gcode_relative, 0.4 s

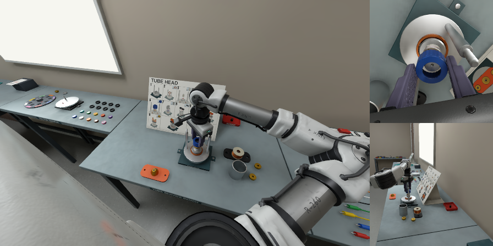R 577 156 121, 0 -1 -100, 50 86 -1, 41. Base. Camera 243 39 546, 65 35 -68, 47 -88 0

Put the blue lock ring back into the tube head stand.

G91 G1 X-0.2 Y0.4 Z-8.5 A0.0 B0.0 C0.0 S31.4
